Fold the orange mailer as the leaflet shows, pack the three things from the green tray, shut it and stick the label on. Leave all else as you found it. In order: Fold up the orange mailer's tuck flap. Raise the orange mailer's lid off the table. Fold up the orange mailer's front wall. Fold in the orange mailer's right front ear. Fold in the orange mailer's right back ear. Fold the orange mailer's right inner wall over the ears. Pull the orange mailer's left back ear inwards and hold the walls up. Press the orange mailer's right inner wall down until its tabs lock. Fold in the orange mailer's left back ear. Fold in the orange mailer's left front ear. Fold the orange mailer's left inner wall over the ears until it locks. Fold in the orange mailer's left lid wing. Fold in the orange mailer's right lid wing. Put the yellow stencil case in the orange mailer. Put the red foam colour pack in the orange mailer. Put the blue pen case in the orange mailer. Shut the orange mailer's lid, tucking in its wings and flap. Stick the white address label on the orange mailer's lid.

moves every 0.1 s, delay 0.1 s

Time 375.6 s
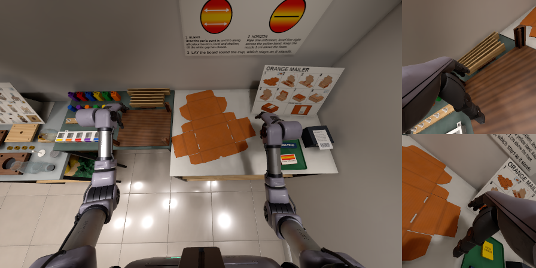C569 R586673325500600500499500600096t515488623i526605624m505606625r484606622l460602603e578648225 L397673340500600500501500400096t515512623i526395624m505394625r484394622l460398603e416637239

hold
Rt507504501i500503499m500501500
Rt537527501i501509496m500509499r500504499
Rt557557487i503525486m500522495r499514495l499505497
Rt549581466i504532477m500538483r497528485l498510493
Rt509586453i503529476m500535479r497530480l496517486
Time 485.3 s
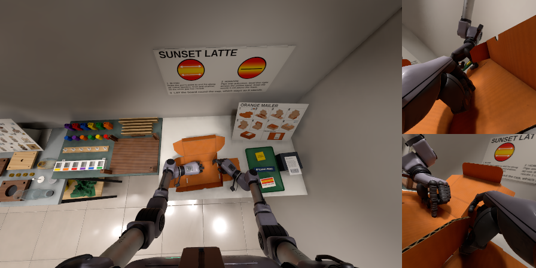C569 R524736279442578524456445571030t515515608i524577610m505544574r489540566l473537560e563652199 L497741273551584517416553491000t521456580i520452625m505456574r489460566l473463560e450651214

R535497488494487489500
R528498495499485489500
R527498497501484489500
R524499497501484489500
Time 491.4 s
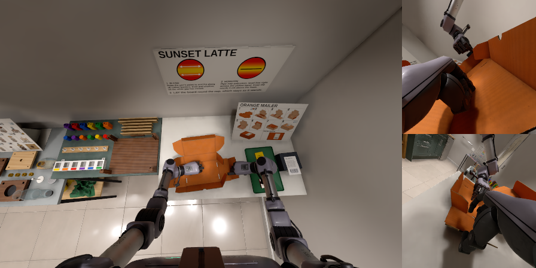C568 R553728276481598500402481501030t516515608i524577610m505544574r489540566l473537560e575650207 L500740282551584517415553492000t521456580i520453625m505456574r489460566l473463560e451651223

hold
hold
R497505495t500501500
R507509497500500504500t500502500
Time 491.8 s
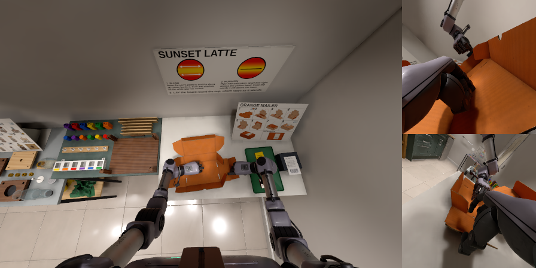C568 R553728276481598500402481501032t516514609i524577610m505544574r489540566l473537560e575650207 L500740282551584517415553492000t521456580i520453625m505456574r489460566l473463560e451651223

R519514499500500506500
R525520500499500507500 Li499513494
R525523501500501507500t501501500 Li499513494
R515522501500501507500
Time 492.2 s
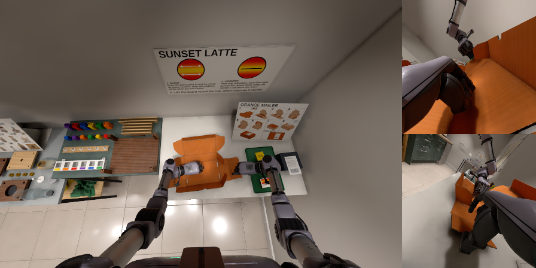C568 R561734276473596500404473501030t516516609i524577610m505544574r489540566l473537560e580648214 L499740282551584517415553492000t521456580i521451625m505456574r489460566l473463560e451651223

R504520498500500507500 Li499515493
R492512496500500506500 Li499515493
R486503495500500505500t499500500
R484495496499500504500 Li499516493
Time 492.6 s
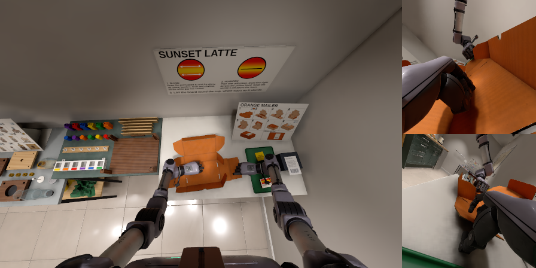C568 R561740277463593501407463501030t516516609i524577610m505544574r489540566l473537560e580646228 L499740282551584517415553492000t521456580i521451625m505456574r489460566l473463560e451651223

R485489498499500505500
R489480498500500507500 Li499517492
R492472497500500508500
R490469496500500507500
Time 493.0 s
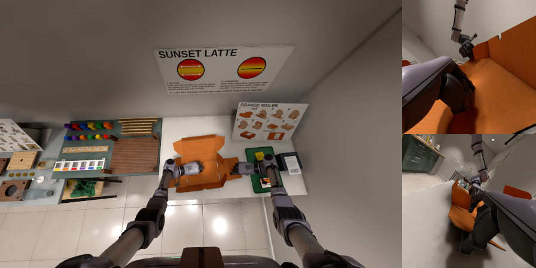C568 R554732276454589501411454501030t515515609i524577610m505544574r489540566l473537560e581648221 L500740282551584517415553492000t521456580i520452625m505456574r489460566l473463560e451651223

R486469496500500505500t501500500
R480469495
R476471494
R472475494
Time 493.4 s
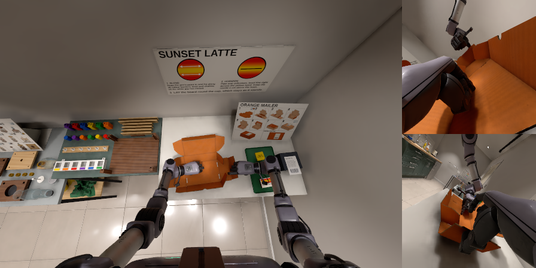C568 R546718275451587501413451501030t516515609i524577610m505544574r489540566l473537560e581648209 L499740282551584517415553492000t521456580i520452625m505456574r489460566l473463560e451651223

R469479494t500500499 Li499516492
R467484494
R465488494
R465492494
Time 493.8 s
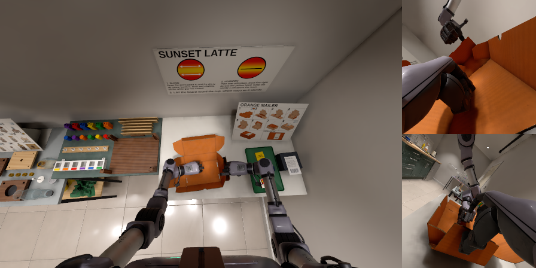C568 R533711274451587501413451501030t516515608i524577610m505544574r489540566l473537560e575650203 L500740282551584517415553492000t521456580i520452625m505456574r489460566l473463560e451651223

R472496494 Li499517492
R500498499500499498500
R530497505500498495500
R545496508500497494500 Li499516492
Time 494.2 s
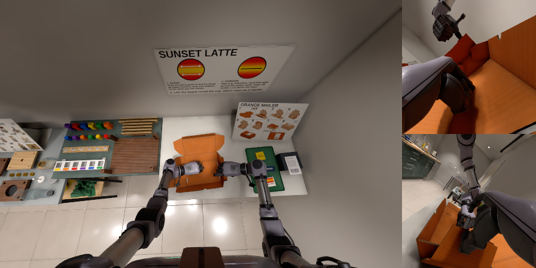C568 R531708274454589500411454500030t516515608i524577610m505544574r489540566l473537560e571650201 L500740282551584517415553492000t521456580i520453624m505456574r489460566l473463560e451651223

R547496507500497494500t499500500 Li499515493
R545496506499497495500 Li499515492
R547495507500497495500 Li499517491
R546496507500497496500
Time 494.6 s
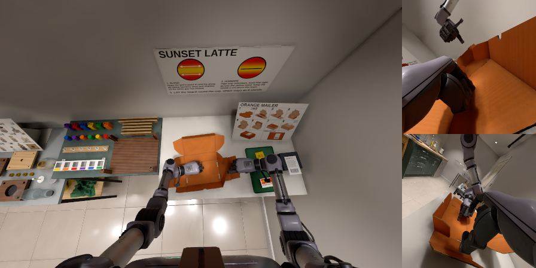C568 R551706277461592498408461495030t515515608i524577610m505544574r489540566l473537560e586646206 L500740282551584517415553492000t521456580i520452625m505456574r489460566l473463560e451651223

R545498506500497496500 Li499518491
R545503507500496496500t501500500 Li499518490
R544509508500496496500
R540518509500497496500
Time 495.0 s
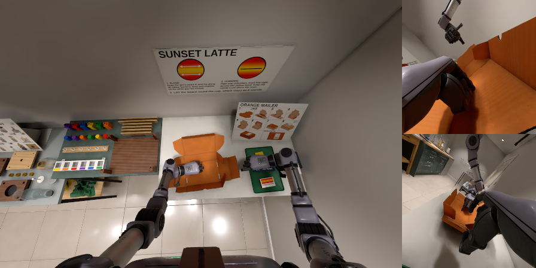C568 R571707281466594497406466491030t516515608i524577610m505544574r489540566l473537560e596642215 L500740282551584517416553492000t521456580i520452625m505456574r489460566l473463560e451651223

R534523508500497497500 Li499518491
R519516504500498498500
R506506500
hold
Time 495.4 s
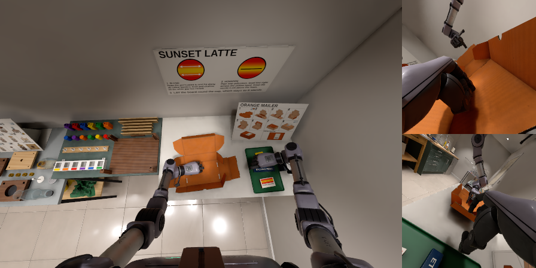C568 R581714283469595496406468488030t516515608i524577610m505544574r489540566l473537560e596641223 L500740282551584517415553492000t521456580i520453625m505456574r489460566l473463560e451651223

hold
hold
Rt500498504i500503505m500500504
Rt499492511i501512513m500503520
Rt499482515i502522514m500523542
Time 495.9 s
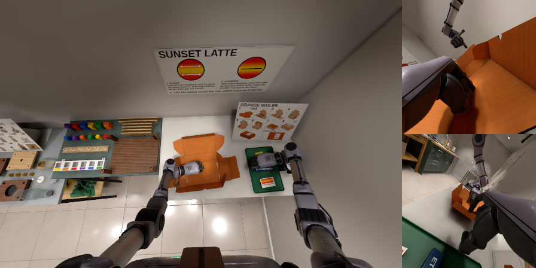C568 R581714283469595496406469488033t516514611i524580613m505543577r489540566l473537560e596641223 L500740282551584517415553492000t521456580i520453625m505456574r489460566l473463560e451651223

Rt500476510i502520509m500555544
Ri501514501m500552527
Rm500534507
Rt500497499m500516500 Li499519491
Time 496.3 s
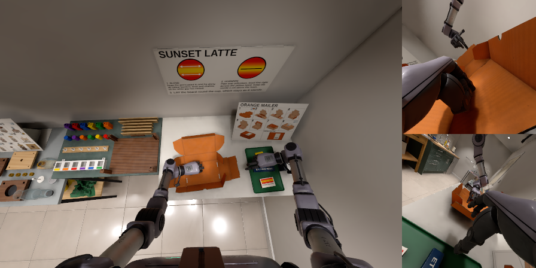C568 R580714283469595496406469488095t515490624i526603625m505595626r489540566l473537560e596641223 L500740282551584517415553492000t521456580i520453625m505456574r489460566l473463560e451651223

hold
Rm500505500
R503507499t500507502i500499500m500495500
R509520500500500502500t500511502i500496500m500491500 Li499518491
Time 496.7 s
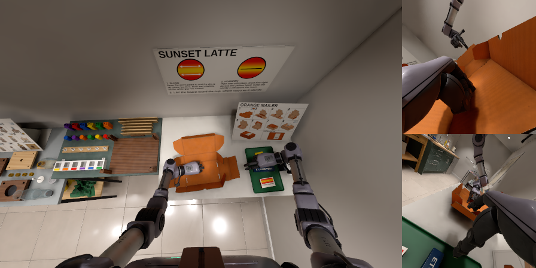C568 R581714283469595496406469488096t515488623i526601626m505606626r489540566l473537560e596641223 L500740282551584517415553492000t521456580i520454624m505456574r489460566l473463560e451651223

R514530501500500503500t500513501i499494499m500489500
R502528499499500502500t500511500i500495499m500489500
R477521495t500509500i500497498m500489500
R461516492500500501500t500509500i500496499m500489500
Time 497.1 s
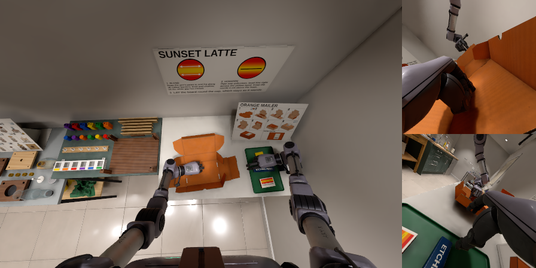C568 R582725284466594496407465488074t515503625i525592626m505592626r489540566l473537560e590641235 L500740282551584517415553492000t521456580i520454624m505456574r489460566l473463560e451651223

R457511492500500504500t500504500i499493500m500495500
R458502493499500506500t500503500i500496500m500496500 Li499517491
R456494492499500507500t500502500i500496500
R456487491499500507500i500496500
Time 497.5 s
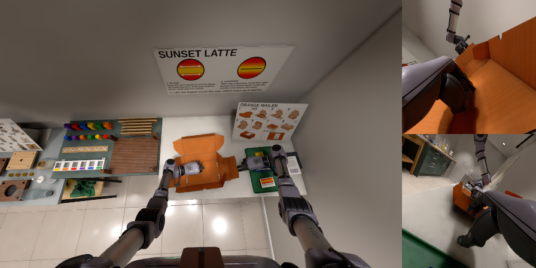C568 R566728282461592495409461488061t515509625i524586626m505584626r489540566l473537560e584644231 L500740282551584517415553492000t521456580i520454624m505456574r489460566l473463560e451651223

R457480492499500507500t500499500i500501500 Li499516492
R456479493499500508500t500506499i500498500m500497499r500500499l500500499
R455482492498500509500t500515498i500494499m500494498r500500497l500500497
R458491493498500510500t501520497i499491499m500491498
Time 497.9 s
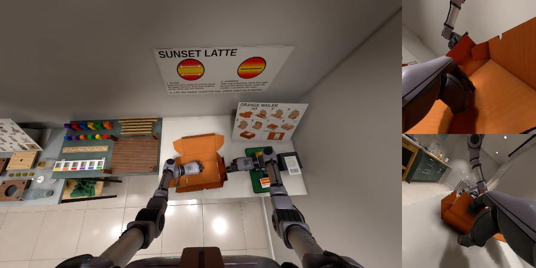C568 R544719279450587494414450489053t515513624i524582626m505580625r489540565l473537559e576649219 L500740282551584517415553492000t521456580i520453624m505456574r489460566l473463560e451651223

R466504493499500510500t500495500i500502500m500504501r500500501l500500501
R475513495499500509500i501507501
R484518496499500507500i501509500
R491518497499500502500i501506500
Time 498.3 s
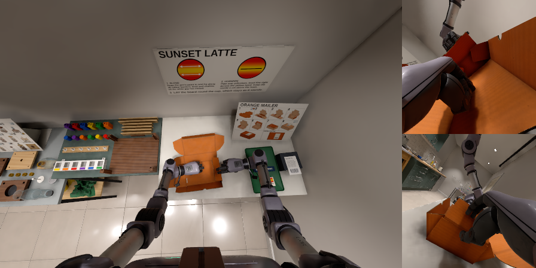C568 R531720277440580492421440490049t516516624i523579625m505580625r489540565l473537559e570650222 L500740282551584517415553492000t521456580i520453625m505456574r489460566l473463560e451651223

R494517497500500497500i500501500
R496516497501500494500i500498500 Li499517491
R497515497501500492500m500495500
R498513498500500492500m500493500
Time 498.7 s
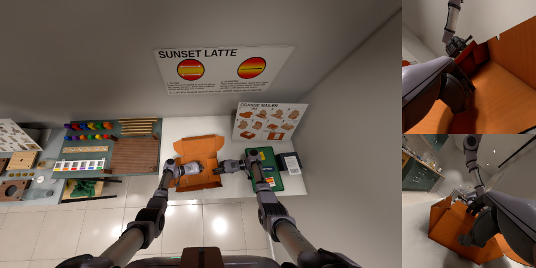C568 R528727277441581493420441489061t515512624i524586625m505589625r489540566l473538560e566650227 L500740282551584517415553492000t521456580i520453625m505456574r489460566l473463560e451651223

Ri499495501m500490500
Ri499493500m500488499
R503505498i499492500m500486499 Li499519491
Ri499491500m500485499
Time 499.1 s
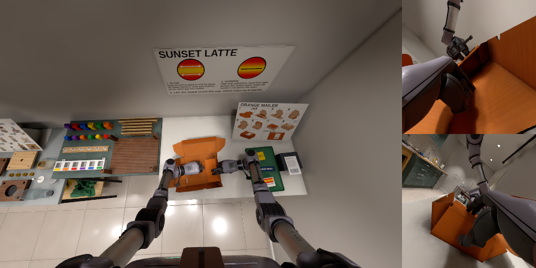C568 R527728277444583493418444489062t515511624i524587625m505590626r489540566l473538560e565650227 L500740282551584517415553492000t521456580i520452625m505456574r489460566l473463560e451651223

Ri499491500m500484498
R503504498i499490500m500483498 Li499517492
R505500498500501498500i499490500m500482498
R507495499500501499500i499490500m500481497 Li499516492
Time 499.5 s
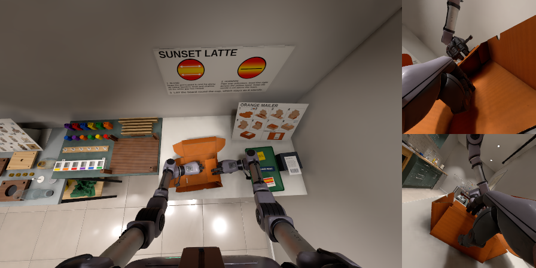C568 R527728277444582493418443489060t515511624i524585625m505588626r489540566l473538560e565650226 L500740282551584517415553492000t521456580i520453624m505456574r489460566l473463560e451651223

R511494500i499491500m500483497
R511495499
R511498499i500498499 Li499518491
R509501499i500501500
